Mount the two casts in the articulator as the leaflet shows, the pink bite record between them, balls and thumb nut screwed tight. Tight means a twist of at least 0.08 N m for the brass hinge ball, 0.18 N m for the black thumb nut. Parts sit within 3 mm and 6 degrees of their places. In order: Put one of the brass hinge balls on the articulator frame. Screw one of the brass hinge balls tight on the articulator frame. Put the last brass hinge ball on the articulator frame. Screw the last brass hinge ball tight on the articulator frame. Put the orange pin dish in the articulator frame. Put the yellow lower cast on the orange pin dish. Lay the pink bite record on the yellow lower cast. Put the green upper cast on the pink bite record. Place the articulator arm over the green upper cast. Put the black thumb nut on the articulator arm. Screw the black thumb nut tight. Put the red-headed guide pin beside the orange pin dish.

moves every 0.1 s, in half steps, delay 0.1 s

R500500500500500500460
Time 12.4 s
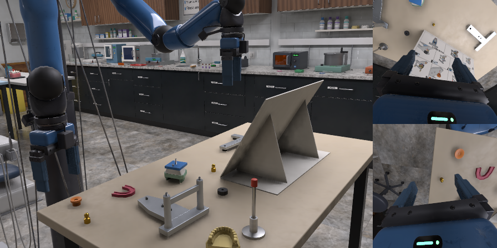C515 R420583436500600500536500593094e392543509 L531539510500600500536500593094e478505565

R516510502500482500460
R537528504500456500460
R549536505500434500500
R551534504500422500460
R542538501500426500473
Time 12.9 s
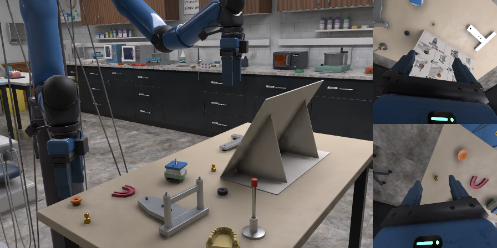C515 R428590437500600500499500600060e393543508 L531539510500600500536500593094e478505565

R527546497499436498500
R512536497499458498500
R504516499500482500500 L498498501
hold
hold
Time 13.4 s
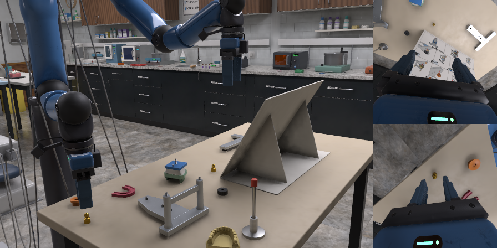C515 R433598437500600500459499591040e395542506 L531539510500600500536500593094e478505565

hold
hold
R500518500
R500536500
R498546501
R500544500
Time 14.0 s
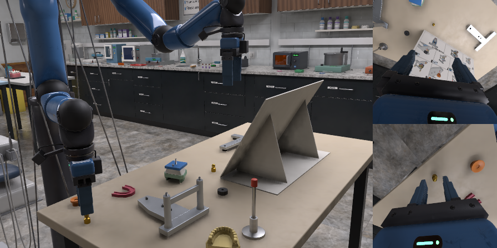C515 R433603437500600500459500591040e395542506 L531539510500600500536500593094e478505565

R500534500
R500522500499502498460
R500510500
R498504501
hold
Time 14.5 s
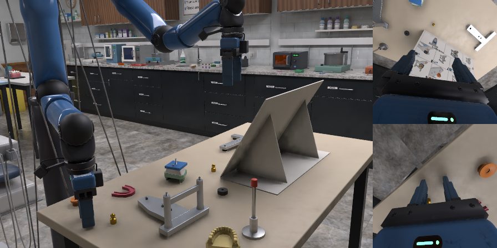C515 R433610436500600500460500592038e395542506 L531539510500600500536500593094e478505565

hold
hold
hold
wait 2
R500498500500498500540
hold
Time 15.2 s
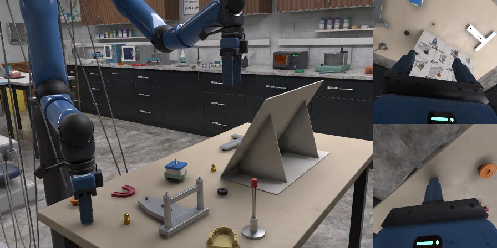C515 R433610437500600500460500592000e395542506 L531539510500600500536500593094e478505565

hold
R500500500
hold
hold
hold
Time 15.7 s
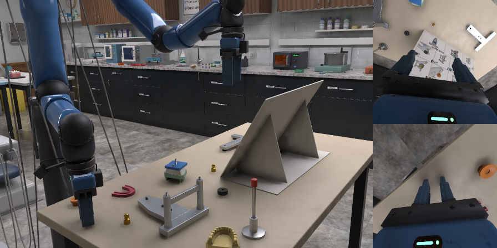C515 R433610436500600500459500591035e395542506 L531539510500600500536500593094e478505565

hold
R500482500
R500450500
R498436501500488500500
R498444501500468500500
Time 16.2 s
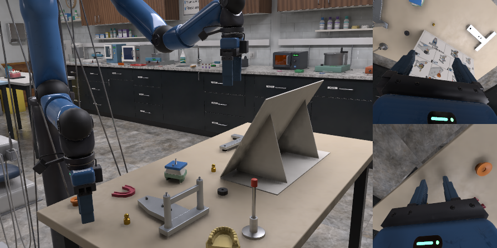C515 R433605436500600500459500591040e394543506 L531539510500600500536500593094e478505565

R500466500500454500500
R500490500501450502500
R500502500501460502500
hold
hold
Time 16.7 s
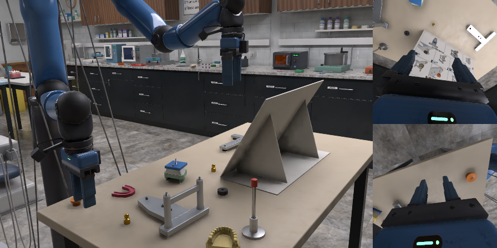C515 R433598437500600500429500570040e395542506 L531539510500600500536500593094e478505565

hold
R536502500500474500500
R575504498500446500500
R598498492500428500500
R603494492500420500500
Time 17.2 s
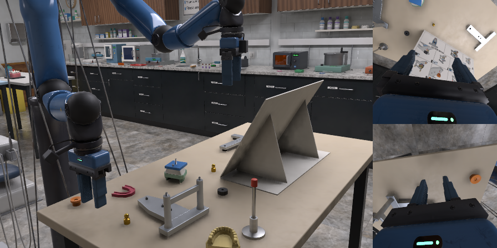C515 R441598436500600500416500553040e398542503 L531539510500600500536500593094e478505565

R575496493499426498500
R539500498501442497500
R514500500502468499500
hold
hold
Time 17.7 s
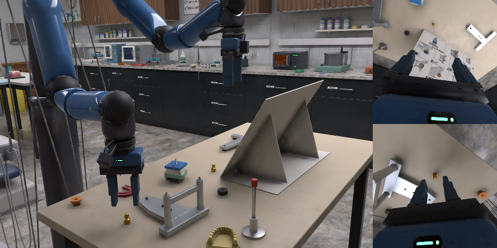C515 R458598434500600500400500498040e407539495 L531539510500600500536500593094e478505565

R498500501499500498500
R500500500
hold
R500502500
R500518500
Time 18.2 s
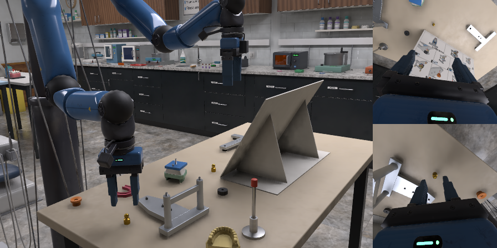C515 R458598435501600500400501498040e406539496 L531539510500600500536500593094e478505565

R499534498
R499544498
R500546500
R500534500
R500520500500500500460
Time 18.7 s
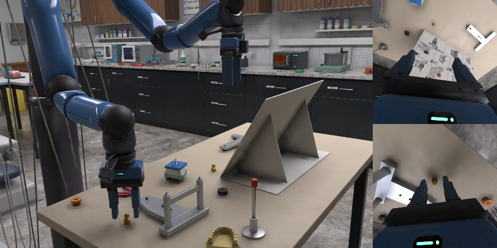C515 R458607434500600500400500498040e407539495 L531539510500600500536500593094e478505565

R500510500
R500504500
hold
hold
hold
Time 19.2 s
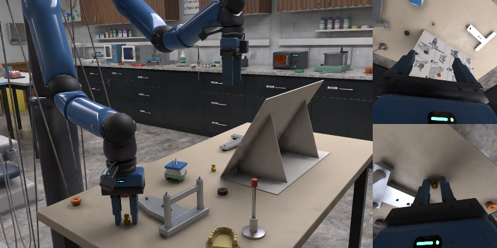C515 R458610434500600500400500498022e407538495 L531539510500600500536500593094e478505565

hold
hold
hold
R500488500
R503472501
R516444499500496500500
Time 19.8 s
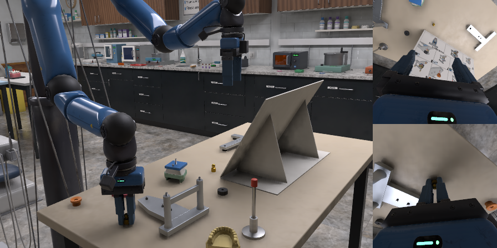C515 R458609434500600500400500498014e407538495 L531539510500600500536500593094e478505565

R534420494500488500500
R556406487501472502500
R572406481501458502500
R580416468500444500500
R576436459500438500500
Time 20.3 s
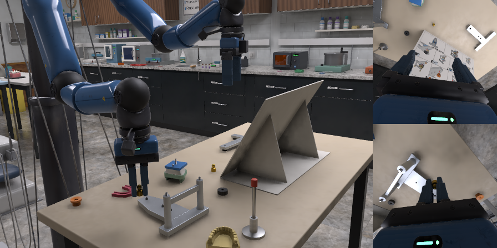C515 R470588431500600500402500478014e415535489 L531539510500600500536500593094e478505565

R560474460500456500500
R540510471500478500500
R520516487
R505504497499498498500
hold
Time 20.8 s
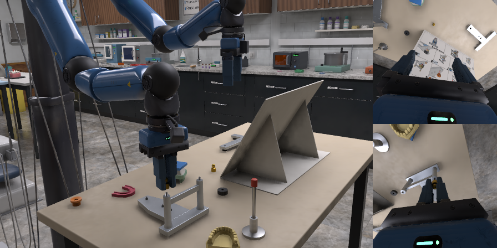C515 R484583423499600500416500446014e427525479 L531539510500600500536500593094e478505565

hold
R500506500
R500514500
R500514500
R500512500
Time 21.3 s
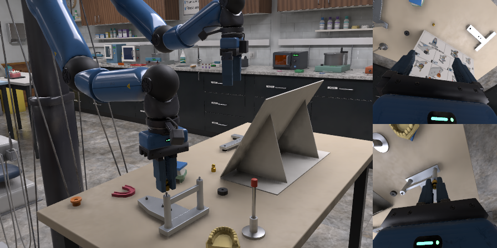C515 R484584423500600500416500446014e427525479 L531539510500600500536500593094e478505565

R500510500
R498510501
hold
hold
hold
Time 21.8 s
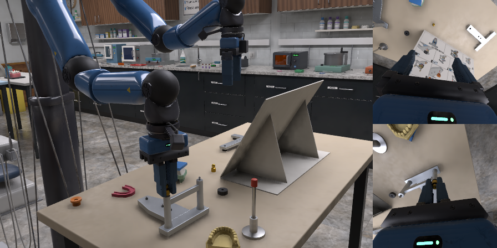C515 R484586423500600500416500446014e427525479 L531539510500600500536500593094e478505565

R498506501500546500500
R498504501500592500500
R500504500502608499500
R500502500502608499500
R500502500500610500500
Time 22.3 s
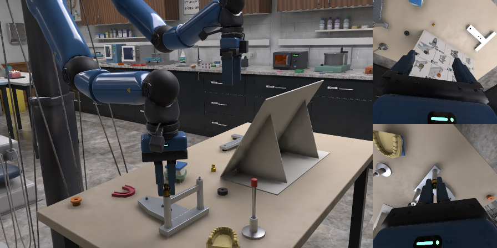C515 R484586423500600500400500498014e427525479 L531539510500600500536500593094e478505565

R501502502500610500500
R501502502500610500500
R500502500500610500500
R500502500500610500500
R500502500500610500500
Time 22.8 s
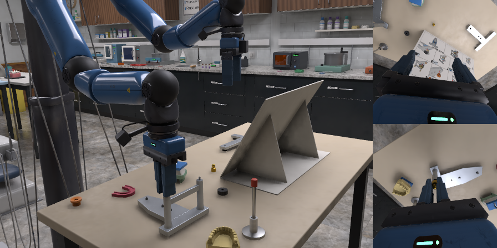C515 R484586423500600500447500585014e427525479 L531539510500600500536500593094e478505565

R502502499500608500500
R502502499500610500500
R502502499500610500500
R502502499500610500500
R502502499500610500500
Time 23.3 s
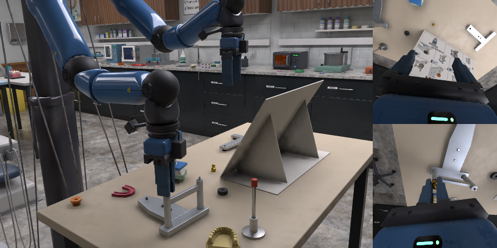C515 R484586423500600500546500589014e427525479 L531539510500600500536500593094e478505565

R502502499500610500500
R501502497500608500500
R501502497498608501500
R501502497498610501500
R501502497499610498500
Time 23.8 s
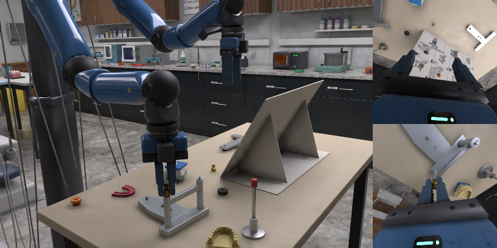C515 R484586423500600500600500506014e428525479 L531539510500600500536500593094e478505565

R499502498499610498500
R499502498500610500500
R499502498500610500500
R499502498500610500500
R499502498500610500500
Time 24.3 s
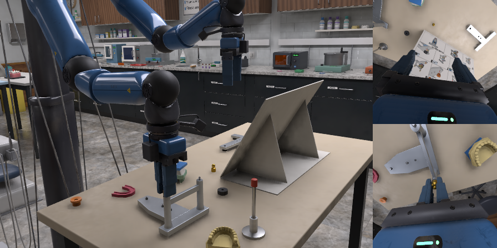C515 R484586423500600500556500417014e427525479 L531539510500600500536500593094e478505565

R499502498498608501500
R499502498500608500500
R498502501500602500514
R498502501500568500509
R498502501500530500500
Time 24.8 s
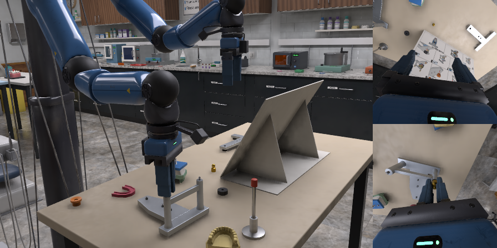C515 R484586423500600500459500409014e427525479 L531539510500600500536500593094e478505565

hold
R500500500500502500500
hold
R500498500
hold
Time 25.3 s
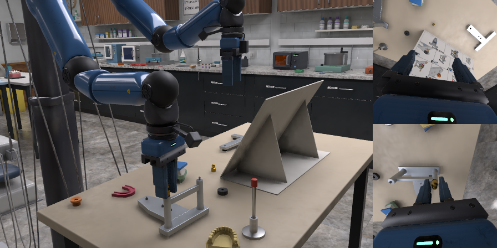C515 R484587423500600500446500416023e427525479 L531539510500600500536500593094e478505565

hold
R500498500500450500500
R500498500500400500500
R500500500500384500500
R500500500500382500500
R500498500500382500500
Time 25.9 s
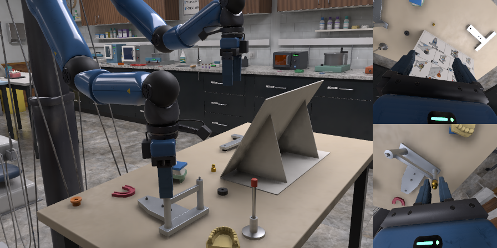C515 R484587423500600500514500401023e427525479 L531539510500600500536500593094e478505565

R498498501500382500500
R498498501500382500500
R500500500500382500500
R500500500500382500500
R500498500500382500500
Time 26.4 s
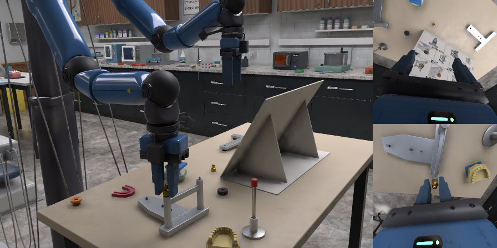C515 R484587423500600500595500470023e427525479 L531539510500600500536500593094e478505565

R500498500500382500500
R500500500500382500500
R498500501500382500500
R498500501500384500500
R500498500500382500500
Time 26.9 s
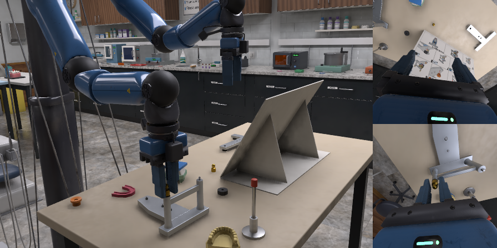C515 R484587423500600500568500573023e427525479 L531539510500600500536500593094e478505565

R500498500500382500500
R500500500500382500500
R500500500498382501500
R500498500498382501500
R499498503500384500500
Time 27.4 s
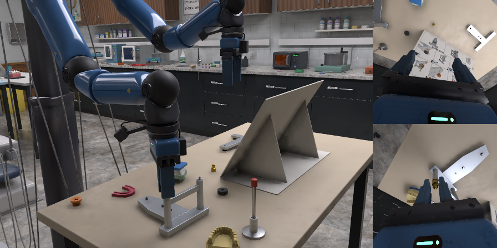C515 R484587423500600500463500593023e427525479 L531539510500600500536500593094e478505565

R498500501500384500500
R500500500500382500500
R500500500500382500500
R500498500500390500477
R498500501500428500500
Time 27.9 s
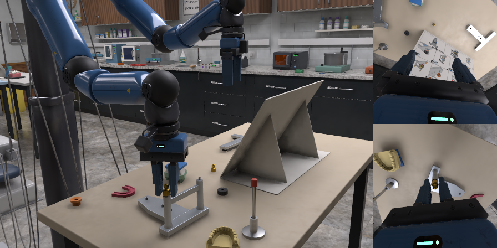C515 R484587423500600500400500508023e427525479 L531539510500600500536500593094e478505565

R500500500500468500500
hold
R500498500
hold
hold
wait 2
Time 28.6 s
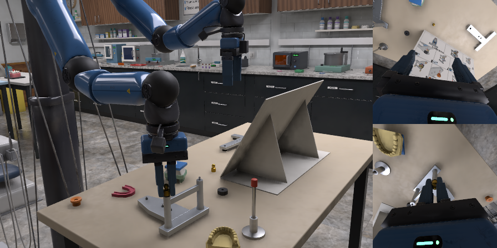C515 R484587423500600500401500485014e427525479 L531539510500600500536500593094e478505565

hold
hold
R499496503
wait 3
R498498501500546500500
R498498501500592500500
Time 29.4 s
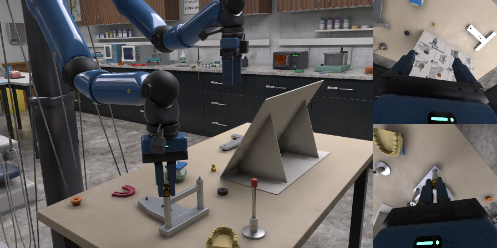C515 R484587423500600500401500489014e427525479 L531539510500600500536500593094e478505565

R499498503500606500500
R501498502500608500500
R501498502500608500500
R501498502500608500500
R501498502500610500500
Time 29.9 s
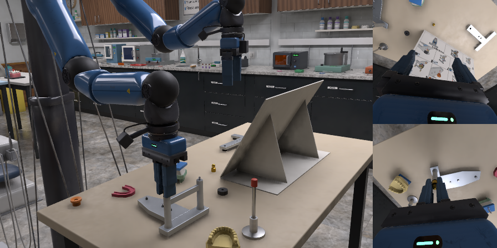C515 R484587423500600500439500579014e427525479 L531539510500600500536500593094e478505565

R500498500500610500500
R500498500500608500500
R500498500500608500500
R500498500500608500500
R500498500500608500500
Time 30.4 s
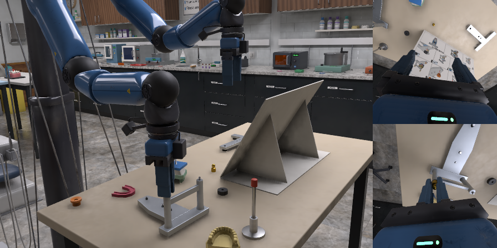C515 R484587423500600500537500593014e427525479 L531539510500600500536500593094e478505565

R500498500500608500500
R500498500500608500500
R500498500500608500500
R500498500500610500500
R500498500500610500500
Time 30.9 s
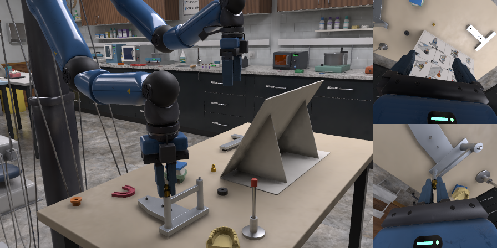C515 R484587423500600500599500516014e427525479 L531539510500600500536500593094e478505565

R500498500500608500500
R500498500500608500500
R500498500500608500500
R500498500500608500500
R500498500500610500500
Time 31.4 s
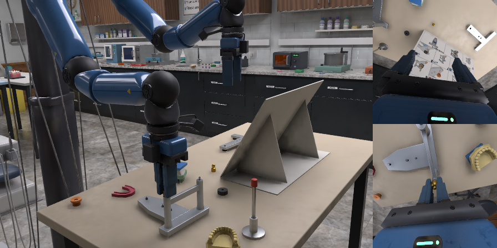C515 R484587423500600500564500423014e427525479 L531539510500600500536500593094e478505565

R500498500500610500500
R498498501500608500500
R498498501500608500500
R498498501500602500514
R498498501500568500509
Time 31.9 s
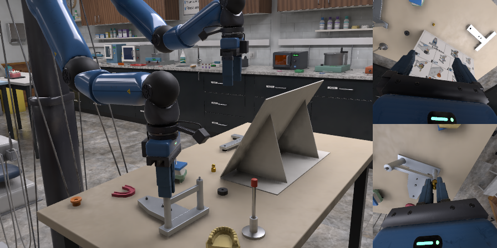C515 R484587423500600500467500406014e427525479 L531539510500600500536500593094e478505565

R498498501500530500500
hold
hold
hold
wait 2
R500498500500454500500
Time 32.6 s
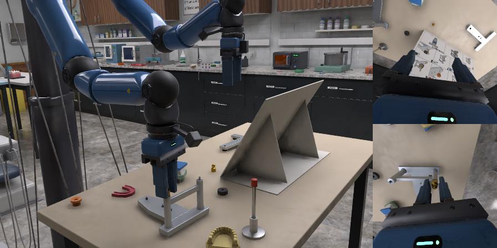C515 R484587423500600500447500415023e427525479 L531539510500600500536500593094e478505565

R500498500500408500500
R500498500500392500500
R498500501500390500500
R498500501500390500500
R500498500500392500500
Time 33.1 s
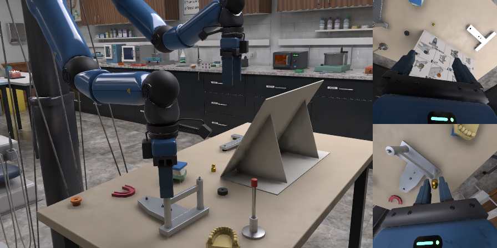C515 R484587423500600500520500402023e427525479 L531539510500600500536500593094e478505565

R500498500500390500500
R500498500500390500500
R498500501500392500500
R500500500500392500500
R500500500500390500500
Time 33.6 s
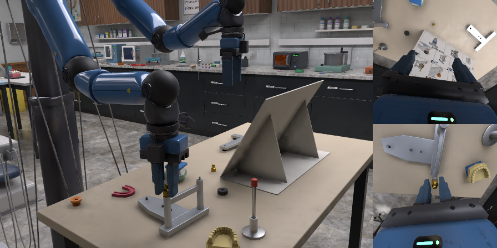C515 R484587423500600500598500478023e427525479 L531539510500600500536500593094e478505565

R500498500500390500500
R498498501500390500500
R498498501500390500500
R500500500498392501500
R500500500498390501500
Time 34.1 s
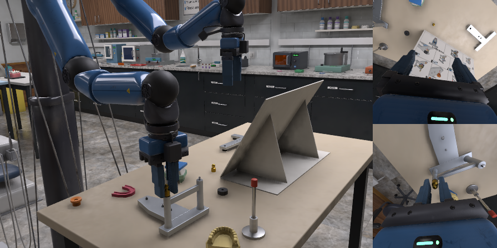C515 R484587423500600500575500566023e427525479 L531539510500600500536500593094e478505565

R501500502501390502500
R500498500501392502500
R500498500500390500500
R498500501500390500500
R498500501500392500500
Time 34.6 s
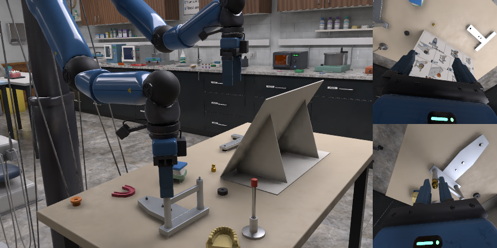C515 R484587423500600500480500598023e427525479 L531539510500600500536500593094e478505565

R500498500500392500500
R500498500500390500500
R500500500500396500477
R500500500500432500500
R500498500500472500500
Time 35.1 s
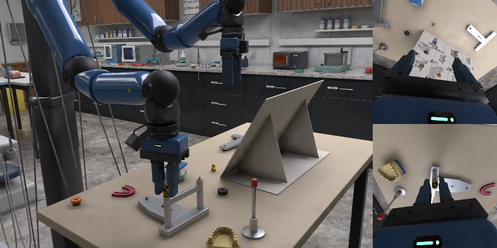C515 R484587423500600500406500534023e427525479 L531539510500600500536500593094e478505565

R500498500500492500500
hold
hold
hold
hold
R500500500500542500500
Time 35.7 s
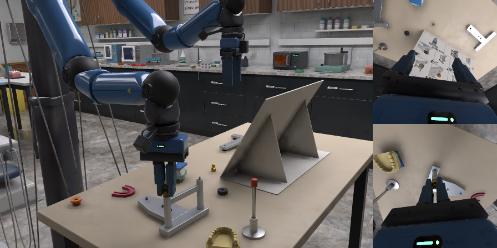C515 R484587423500600500402500521014e427525479 L531539510500600500536500593094e478505565

R500500500500586500500
R500500500500600500500
R500500500500600500500
R500500500500600500500
R500500500500602500500
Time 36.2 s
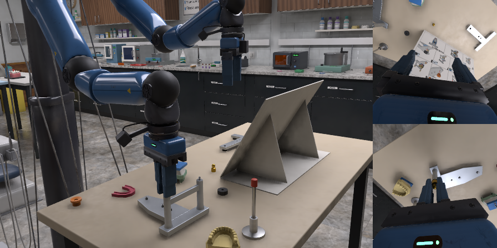C515 R484587423500600500447500585014e427525479 L531539510500600500536500593094e478505565

R500500500500602500500
R500500500500602500500
R500500500500602500500
R500500500500600500500
R500500500498600501500
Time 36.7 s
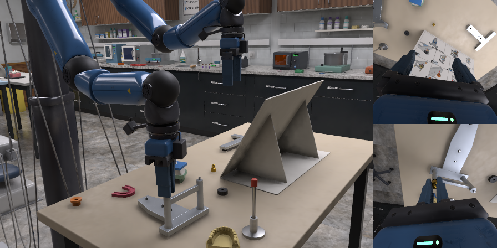C515 R484587423500600500540500592014e427525479 L531539510500600500536500593094e478505565

R500500500498602501500
R500500500499602498500
R500500500499600498500
R500500500500600500500
R500500500500600500500
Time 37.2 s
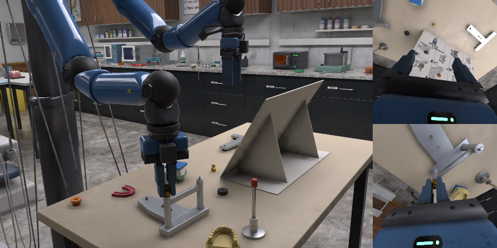C515 R484587423500600500598500520014e427525479 L531539510500600500536500593094e478505565

R500500500500602500500
R500500500500602500500
R500500500500600500500
R500500500500600500500
R500500500500602500500
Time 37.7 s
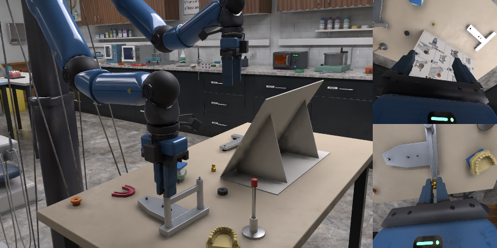C515 R484587423500600500572500431014e427525479 L531539510500600500536500593094e478505565

R500500500500602500500
R500500500500602500500
R500500500500600500500
R500500500500600500500
R500500500500594500515
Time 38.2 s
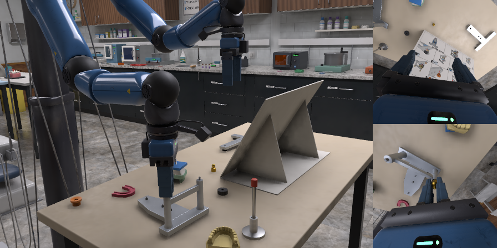C515 R484587423500600501484501401014e427525479 L531539510500600500536500593094e478505565

R500500500498564501509
R500500500498528501500
R500500500500508500500
hold
hold
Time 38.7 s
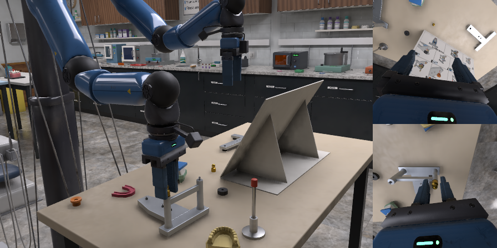C515 R484587423500600500447500415023e427525479 L531539510500600500536500593094e478505565

hold
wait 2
R498498501500450500500
R498498501500400500500
R500500500500384500500
R500500500500384500500
